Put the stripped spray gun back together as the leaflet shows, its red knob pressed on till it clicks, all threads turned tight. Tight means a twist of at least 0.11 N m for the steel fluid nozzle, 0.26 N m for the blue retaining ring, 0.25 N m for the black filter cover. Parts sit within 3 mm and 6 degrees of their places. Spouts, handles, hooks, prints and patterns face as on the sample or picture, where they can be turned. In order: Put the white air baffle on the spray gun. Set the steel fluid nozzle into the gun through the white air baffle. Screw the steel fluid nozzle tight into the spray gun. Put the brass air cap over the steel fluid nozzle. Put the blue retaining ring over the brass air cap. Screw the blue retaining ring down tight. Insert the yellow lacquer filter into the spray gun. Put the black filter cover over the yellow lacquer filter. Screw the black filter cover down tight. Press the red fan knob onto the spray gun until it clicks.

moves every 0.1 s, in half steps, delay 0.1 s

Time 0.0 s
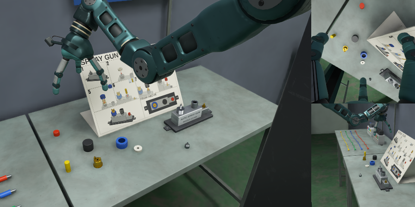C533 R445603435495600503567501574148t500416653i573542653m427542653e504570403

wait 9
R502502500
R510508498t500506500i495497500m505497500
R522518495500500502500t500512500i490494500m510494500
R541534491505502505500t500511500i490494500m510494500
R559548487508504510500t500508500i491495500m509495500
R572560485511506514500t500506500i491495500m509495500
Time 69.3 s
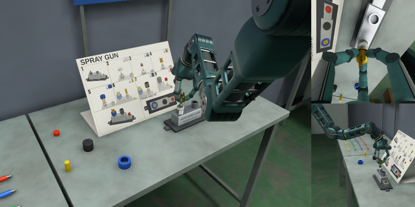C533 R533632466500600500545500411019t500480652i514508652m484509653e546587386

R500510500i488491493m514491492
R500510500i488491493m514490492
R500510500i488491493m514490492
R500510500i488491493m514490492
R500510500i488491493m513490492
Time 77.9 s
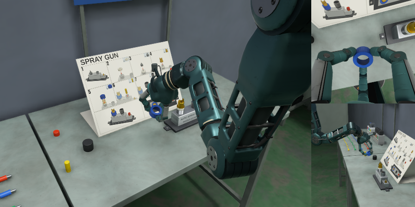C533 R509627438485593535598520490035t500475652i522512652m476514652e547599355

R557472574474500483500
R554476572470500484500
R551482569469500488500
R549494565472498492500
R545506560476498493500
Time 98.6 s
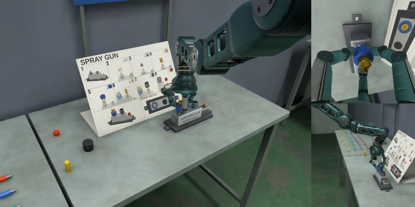C533 R532642466501598521502479598036t500473652i523513652m477513652e541566407

R496498501500608502500
R497500503500606502500
R498500502500606502500
R498498502502606500500
R498500502502606500500
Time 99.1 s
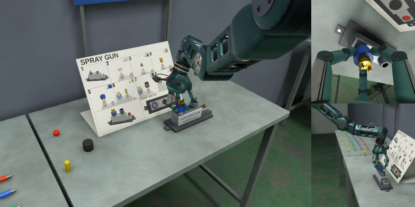C533 R532642466517598511582479554036t500473652i523513652m477513652e543570405

R498500502500608500500
R500498502500608500500
R500500502500606500500
R500500502502606500500
R500498502502606500500
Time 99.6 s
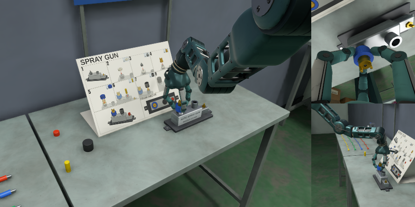C533 R532642466519598491591479463036t500473652i523513652m477513652e544576399

R502498502500606500500i487492494m513491494
R502500502500600500500
R500500500500564500500
hold
R498498500500504498500i487491494m513491494
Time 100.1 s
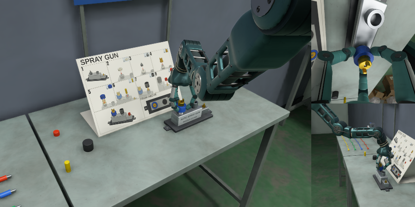C533 R532642467506598480532479408036t500473652i523513652m477513652e543579396

Ri487491494m513491494
R498498500500500500500i487491494m513491494
Ri487491494m513491494
Rt500509497i490493496m510493496
R500498500500498500500t500503499i496498499m503498499
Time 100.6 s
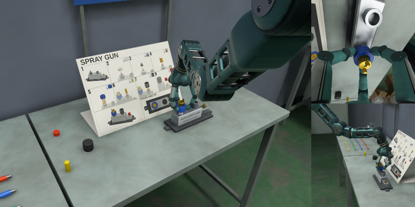C533 R532642467506598480531479407036t500473652i523513652m477513652e543579396

R500498500500494500500t500499500i501500500m499500500
R500500500500490500500t500499500m499501500
R500500498500482500500t500498500i501501500m499501500
R500500498500450498500t500498500i502501500m498501500
R497500497498414498500t500496500i504502500m496502500
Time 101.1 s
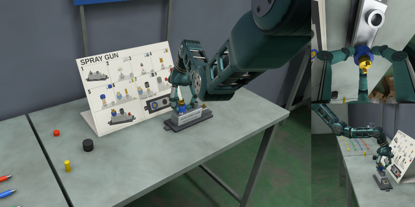C533 R532642467508598481538480410040t500471653i525514653m475514653e543579396

R498500498498396500500
R498500498500392502500
R500500498500392502500
R502500498500392500500
R502500498500392500500
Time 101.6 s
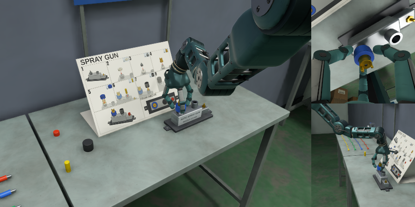C533 R532642466520598494594479472049t500467653i528516653m472516653e544576399

R499500496500394500500
R500498498500394500500
R502500498500392500500
R502500500500392500500
R502500500498394500500
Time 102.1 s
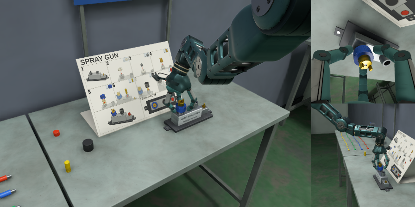C533 R532642466516598514576479562049t500467653i528516653m472516653e543570404

R502498500498394500500
R502498500500392500500
R502500500500392500500
R500500500500392500500
R500500500500392500500
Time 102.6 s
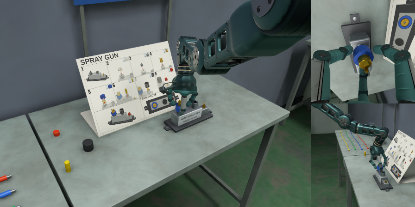C533 R532642466498598521492479597049t500467653i528516653m472516653e541565408

R502500500500392500500
R502500502500392500500
R500500502502392500500
R498500502502394498500
R498500502500394498500
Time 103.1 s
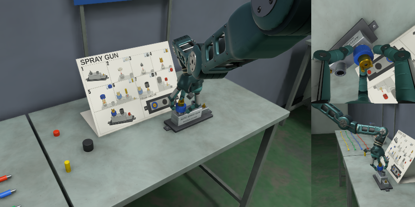C533 R533642466481598510414478547049t500467653i528516653m472516653e539569405

R500500502500392500500
R500500502500392500500
R500500500500392500500
R498500500500392500500
R498500500502394500500
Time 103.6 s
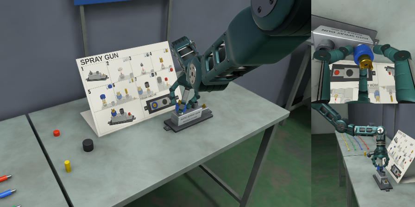C533 R532642466481598490413479455049t500467653i528516653m472516653e540575400

R498500500502394500500
R498500500500392500500
R498500500500400500500
R498500502500436500500
hold
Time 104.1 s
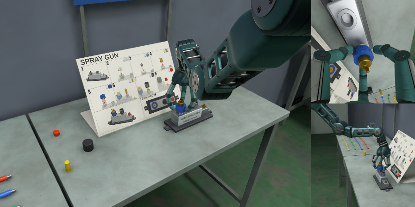C533 R532642466497598479486479403049t500467653i528516653m472516653e541578396

R502500500500496500500
hold
hold
R500500500500502500500t500504500i496498500m503498500
R500500500500506500500t500506500i494497500m505497500
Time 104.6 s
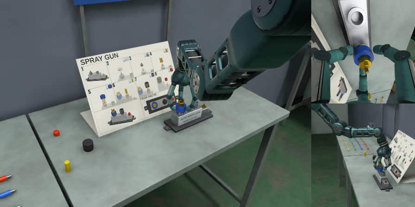C533 R532642467500598479497479402049t500468653i528516653m472516653e542578396

R500500500500516500500t500506500m505497500
R500500500500528500500t500506500i494497500m505497500
R502500498500558500500t500500499i499499499m505497499
R503500495500588500500t500504498i494497497m505497498
R503500495500604500500t500509497i489494495m509495496
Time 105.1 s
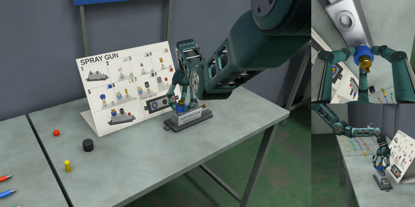C533 R532642467493598480466479408038t500472653i524514653m477513653e541578397

R502500498500608500500t500511496m510494495
R502500498500608500500t500510497i490494496
R501498496500606500500
R499498496500606500500i490494496
R499498496498606500500i490493496m510494496
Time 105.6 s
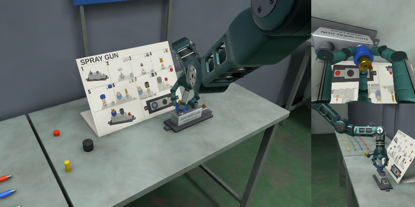C533 R532642466480598495405479476036t500473653i523513652m477513653e540575400

R499498496498606500500
R499498496500606500500
R497498497500608500500
R498498498500606500500t500511496i489493495m511493495
R498498498500606502500i488492494m512492494
